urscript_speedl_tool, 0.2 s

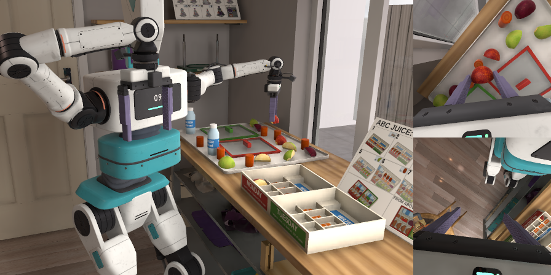R -154 296 1035, 0 100 0, 66 0 75, 128. L 321 475 1898, 1 100 2, -28 2 -96, 67. Base. Camera 1394, 0 29 96, 100 0 0

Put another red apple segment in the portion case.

speedl(in_tool([0.000, 0.000, 0.000, 0.00, 0.00, 0.00]), a=5) # right
rq_move(0) # right
speedl(in_tool([0.033, 0.218, -0.022, -0.02, -0.02, 1.39]), a=5) # left
rq_move(127) # left
set_base([0.000, 0.000, 0.00])
